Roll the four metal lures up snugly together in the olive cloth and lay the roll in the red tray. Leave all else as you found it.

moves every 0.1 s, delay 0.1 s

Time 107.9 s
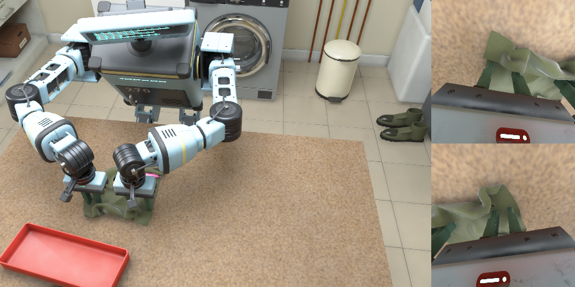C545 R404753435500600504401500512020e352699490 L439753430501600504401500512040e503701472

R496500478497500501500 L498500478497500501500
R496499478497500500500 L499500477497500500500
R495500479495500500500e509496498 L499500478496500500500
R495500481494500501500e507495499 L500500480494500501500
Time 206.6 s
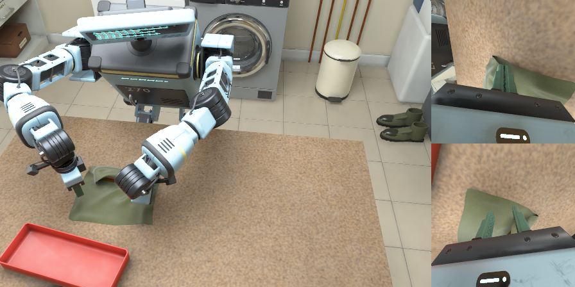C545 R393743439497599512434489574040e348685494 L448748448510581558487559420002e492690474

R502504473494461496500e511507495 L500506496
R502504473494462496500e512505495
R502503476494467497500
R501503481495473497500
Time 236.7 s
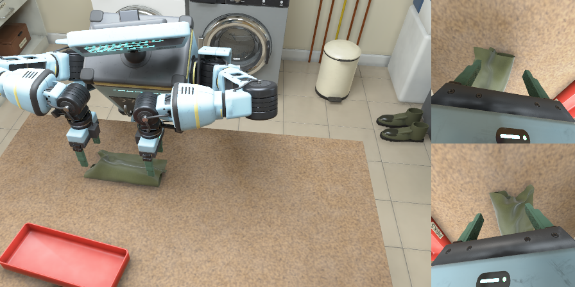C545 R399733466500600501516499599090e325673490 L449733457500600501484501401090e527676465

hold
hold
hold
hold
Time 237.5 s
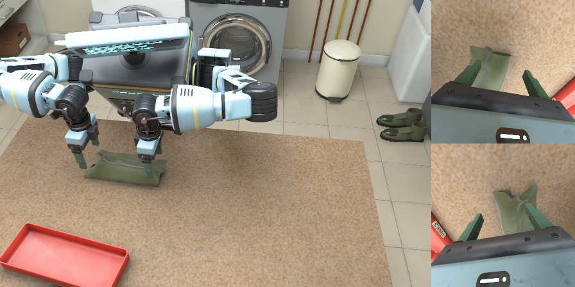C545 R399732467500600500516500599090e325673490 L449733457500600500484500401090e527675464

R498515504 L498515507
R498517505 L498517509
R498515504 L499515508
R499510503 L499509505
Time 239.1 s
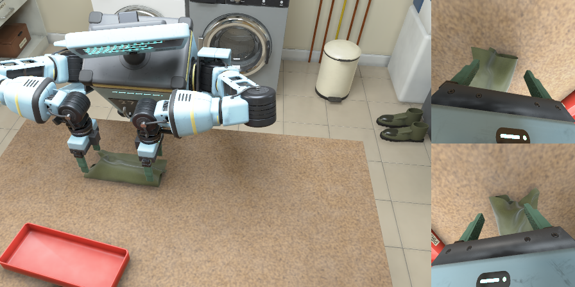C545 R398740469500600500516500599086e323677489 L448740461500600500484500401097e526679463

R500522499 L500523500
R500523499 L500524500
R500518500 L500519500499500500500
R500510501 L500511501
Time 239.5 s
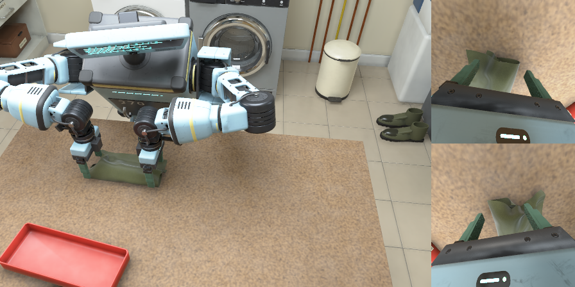C545 R398749469499600500516500599086e324681486 L448749461500600500484500401097e525684461

R500505500 L500505501
R500504500 L500504500
R500504500 L500504499
R500504500 L500504500
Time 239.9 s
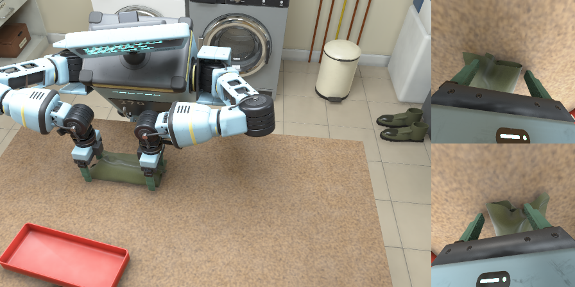C545 R398751469500600500516500599086e324682486 L448752461500600500484500401097e525685460

R500503500500500500491 L500503500500500500490
R500501499 L500501499
R500500498500500500474 L499500498500500500473
R500500498 L499501497
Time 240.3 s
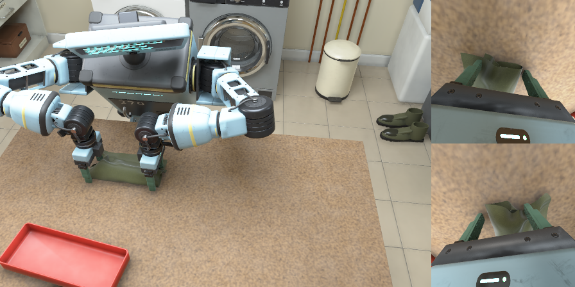C545 R398752469500600500516500599086e324683486 L448753461500600500484500401081e525685460

R500501498500500500460 L499501497500500500475
R500500498500500500468 L499500497
R500499498500500500465 L499502497500500500490
R500501498 L499504497500500500490
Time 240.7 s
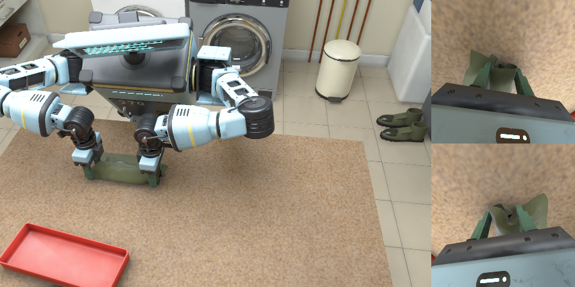C545 R398752468500600500516500599039e324683485 L448753460500600500484500401044e525686460

R500503498500500500490 L499505497500500500490
R501504498500500500490 L499505497500500500490
R501504499500500500490 L499504497500500500490
R500505499500500500492 L500505498500500500490
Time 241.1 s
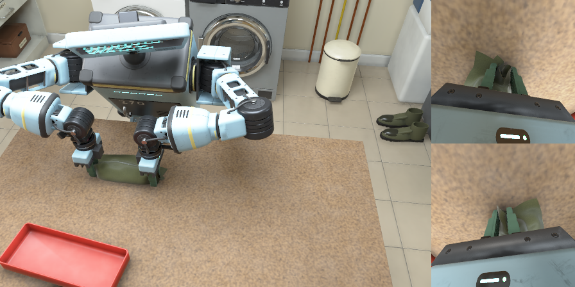C545 R398753467500600500516500599013e325684485 L447754459500600500484500401026e524687460

R500506499500500500493 L500505499499500500490
R500506499500500500495 L500505499499500500490
L500505499500500500491
L500505498500500500493
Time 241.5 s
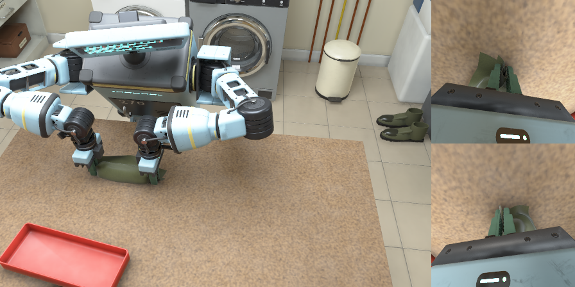C545 R398753467500600500515500599005e324684485 L447754459500600500484500401011e524687460

L500505498500500500494
L500505498499500500495
R500505499500501500490 L500505498499499500495
L500505498500499500495
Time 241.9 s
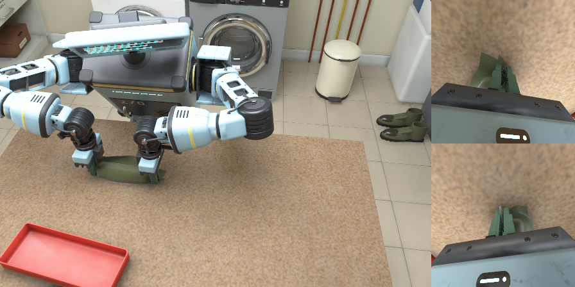C545 R398753467500600500515500599004e324684485 L447754459500600500484500401009e525687460

hold
hold
hold
R500501499 L499500498
R500495499 L499495498
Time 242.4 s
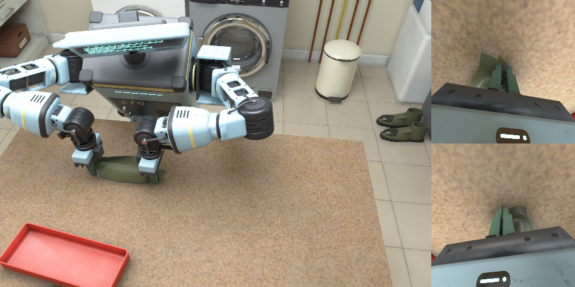C545 R398753467500600500516500599004e324684485 L447754459500600500484500401009e525687460

R501489498500500500500 L499489498
R500483499 L500483499
R500477498 L500476498
R499472497 L500471496
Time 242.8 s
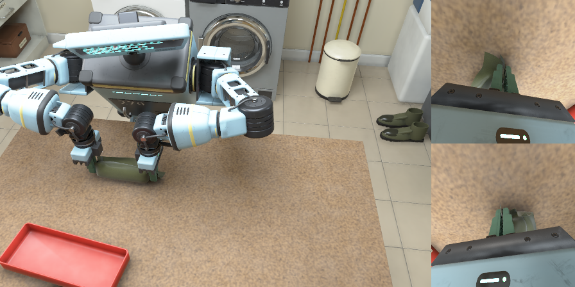C545 R398747466500600500516500599003e324681486 L447747458500600500484500401006e525684461

R499468496e501484506 L499468496e500482506
R499468496e502484506 L499469496
R500473497e501488505 L500474497
R500482499e501492503 L500481498500500500500
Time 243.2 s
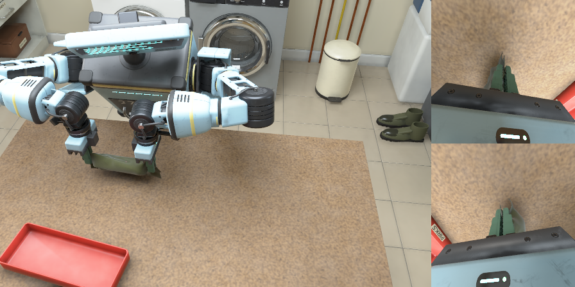C545 R398734465500600500516500599003e324675489 L447735456500600500484500401005e525678463

R500490499e500495502 L500489499
hold
hold
hold
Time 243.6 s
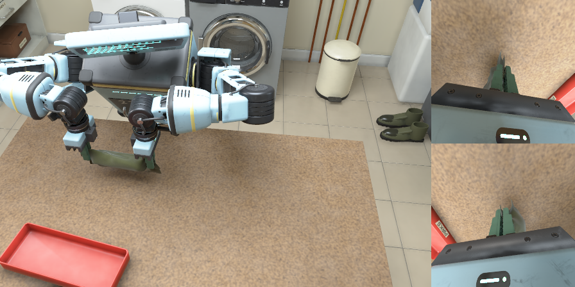C545 R398732464500600500516500599003e325674489 L447732456500600500484500401005e525676463

hold
hold
hold
R498495493 L499495492
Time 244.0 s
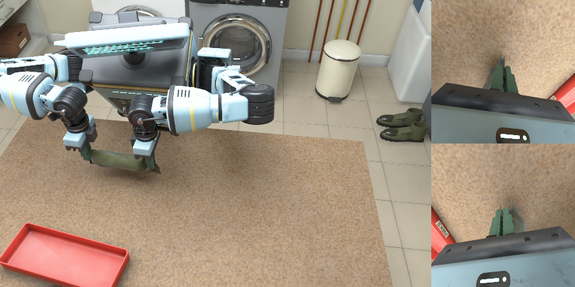C545 R398732464500600500516500599003e325674489 L447732456500600500484500401005e525676463

R497490484 L498491483
R495486473 L495486473
R493484465498500500500 L493484465498500500500
R491484460495501501500e508495497 L491484459495500501500
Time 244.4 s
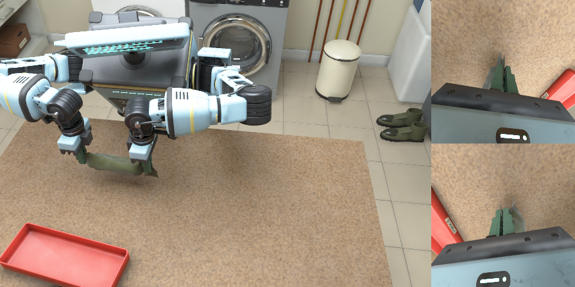C545 R396727454500600499516501599003e326675488 L445728445500600499484499401005e521676462

R488486458492501502500e507494498 L489487456492501502500e486496498
R485491454488502503500e503497499 L486492451488501503500e484497497
R482495451483502504500e501499500 L482496446483501504500e482500495
R480498449481503504500e499500501 L479499443481502505500e483503495
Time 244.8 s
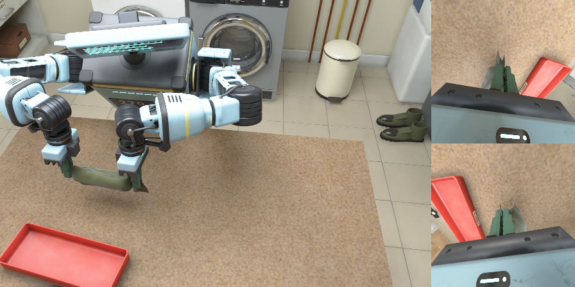C545 R390723434495598483518517597003e328673487 L438724424496598483482483403005e514676460

R479499449480503504500e498502500 L479500443480503505500e483505495
R479499448479503505500e499504499 L479499443479502505500e483505495
R479499448479503505500e500505498 L479499443478502505500e482507494
R479500449479503505500e500506497 L479499443479502505500e482510495
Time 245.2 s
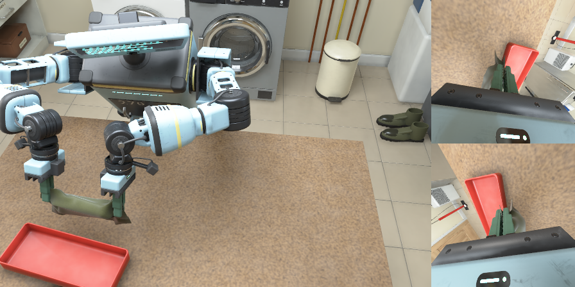C545 R381724412488589457520545587003e329675486 L429725400489589456480455413005e506679458

R479499450479502505500e501507496 L479498444479503505500e480512494
R481500453480502504500e502509495 L481498448480502505500e481511495
R483499459482502503500e503509494 L483498455482502504500
R487499470486502503500e503507495 L487497466487501503500
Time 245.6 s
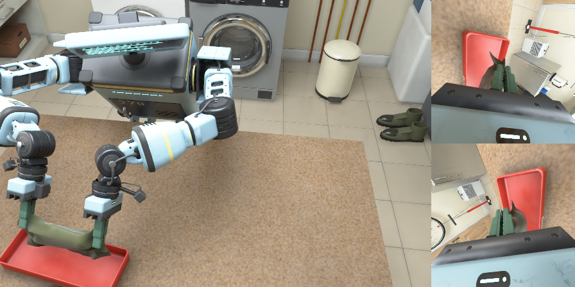C545 R373724392481574435519568571003e330679483 L421725378482574435480432429005e497684455

R492499480491501502500 L492497478491501503500
R496498490495500501500 L496497490
L499498497
hold
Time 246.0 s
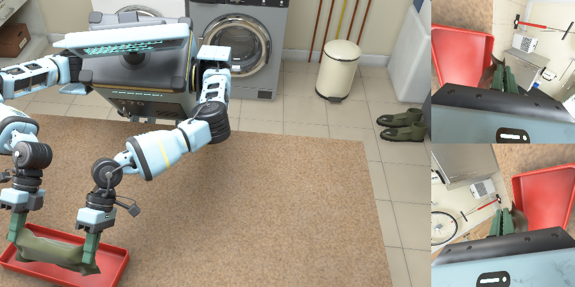C545 R371725386479568430518573566003e330680482 L418725372480568430481427435005e494686455

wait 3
R501498501
R501497502
hold
R500498501
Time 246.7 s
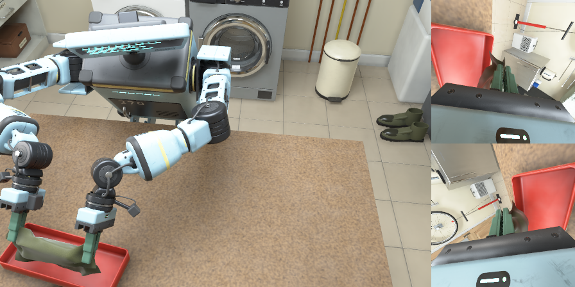C545 R371724386479568430518573566003e330680482 L418725372480568430481427435005e494686455

hold
R500499501499501500500 L501498501499499501500
hold
hold
hold
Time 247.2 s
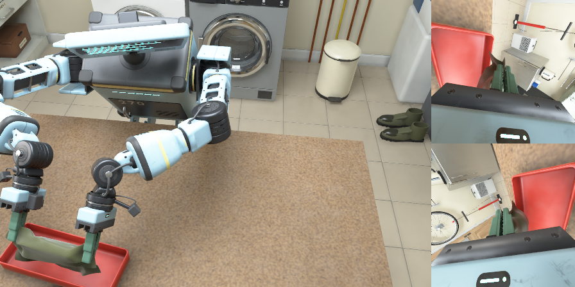C545 R371724386479568429519574565003e330680482 L418724372480567429482426435005e494686455

L500499500
hold
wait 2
R501506503 L501506503
R501515505 L502514505
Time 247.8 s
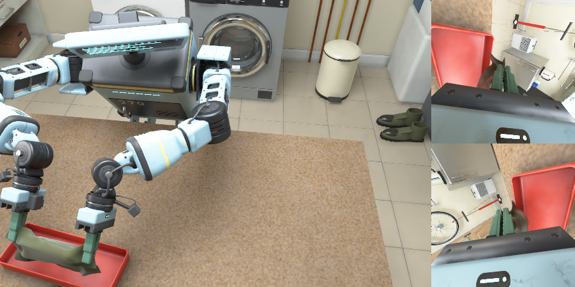C545 R371725387479568429519574565003e330681482 L418726372480567429482426435005e494686455

R501522506 L502522506500500500500
R502522507500500499500 L502523507501500500500
R502522508503500499500e498505500 L502522508503500500500
R502519508505500498500 L502518508505500499500
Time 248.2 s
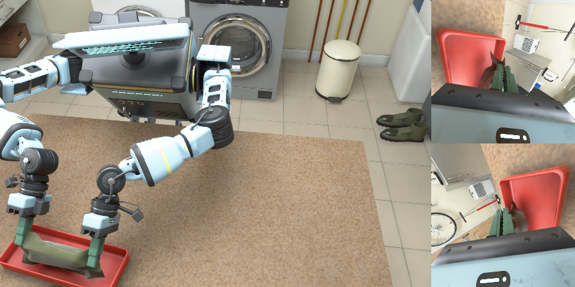C545 R372736389479569431519572567003e329684482 L419736375480569430481428434005e497690454

R503515509506500498500 L503517509507499498500
R503514509508500498500 L503515509508500498500
R503514509510500497500 L502514509510500498500
R502513508512500496500 L502513508512500497500e490501500
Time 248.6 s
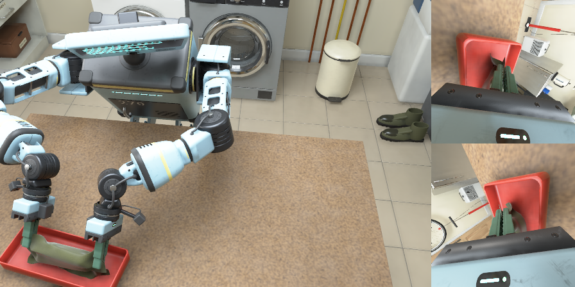C545 R373742393482578440521563575003e330687481 L420743378482578439478437425005e496693453

R501512508515500495500 L502512507515500496500
R501511507516500495500 L502510507517499495500
R502512507517500495500 L502510507517499495500
R502508506515500496500 L502508506515500496490
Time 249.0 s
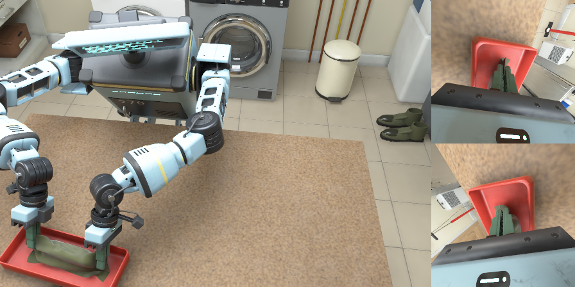C545 R374747396488590459525543587003e332689479 L421748381489591459475458413004e487695454

R501505504509500497500 L501505504509500498500
hold
R500501500501500500500
hold
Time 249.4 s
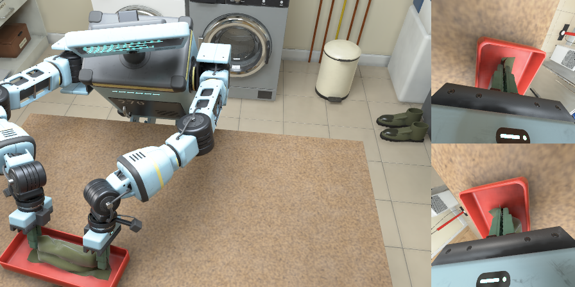C545 R374748397491594467526535590003e334690478 L421749382490594466474465410004e483697454

hold
hold
hold
R500501500500500500522 L501501500501500499522
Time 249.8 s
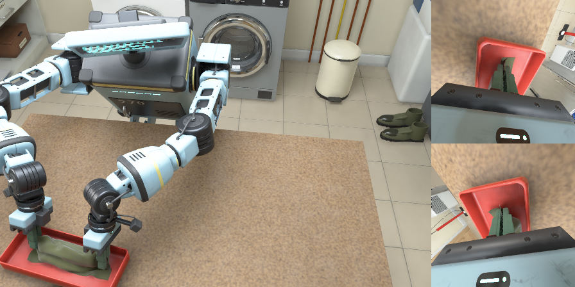C545 R374749397491594467526535590003e334690478 L421749382490594466474465410004e483697454

R500500500 L501500500
L499499500
R499497500 L499496500
R497493502 L503493500
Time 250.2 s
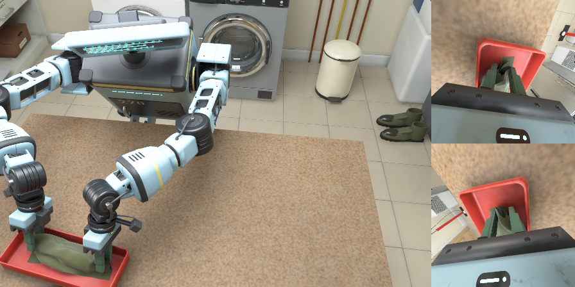C545 R374748397491594467526535590025e334690478 L421749382491594467474466410026e482696454

R495488503 L506489500
R495486505 L508487501
R495485506 L508485502
R495483508 L508482504
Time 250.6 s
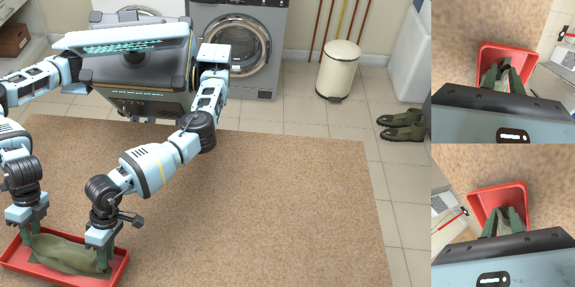C545 R372743399491594467526535590025e331687480 L425743382491594467474466410026e486694454

R496479510e493487508 L508479507
R496472513e493482510 L511472510e518481502
R497467517 L512466513e519477504
R497464519 L512463514e520478506
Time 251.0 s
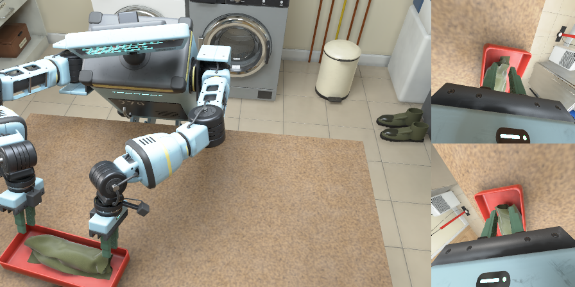C545 R370731404491594466526535590025e328681484 L429732386491594467474466410026e493686455

R497466518 L511466514e518482506
R498472514 L510472511500500500500e515486505
R499480510 L507480508e510490504
R500489505 L503490504e503493502
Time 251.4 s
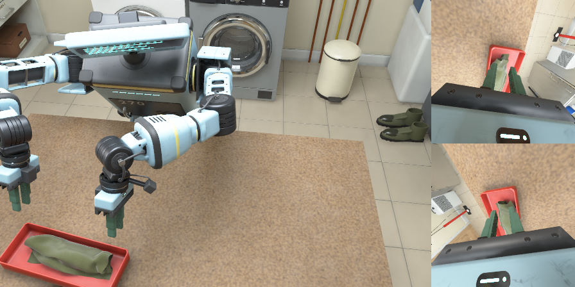C545 R369719411490594466526535590025e325675488 L433720391491594466474465410026e499680457

hold
hold
hold
hold
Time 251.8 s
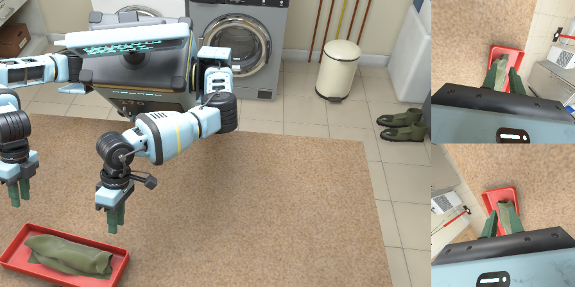C545 R369718411490594467526535590025e325674489 L433719392491594467474466410026e499679457

hold
R499501500
hold
hold
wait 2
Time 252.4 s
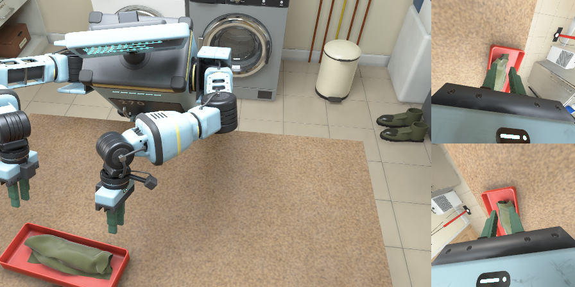C545 R369718411490594467526535590025e325675489 L433719392491594467474466410026e499679457

hold
hold
hold
hold
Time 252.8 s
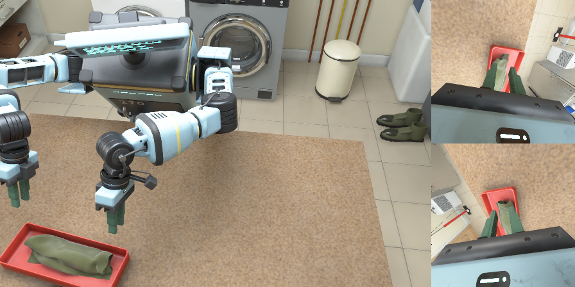C545 R369718411490594467526535590025e325675489 L433719392491594467474466410026e499679457

hold
hold
hold
hold
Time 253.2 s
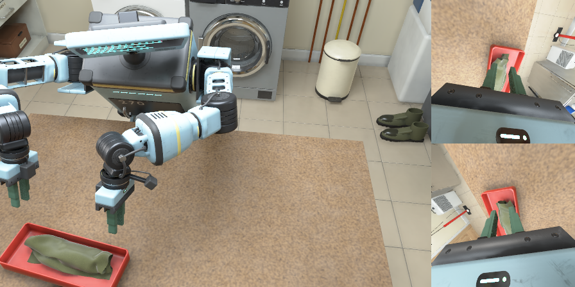C545 R369718411490594467526535590025e325675489 L433719392491594467474466410026e499679457

done
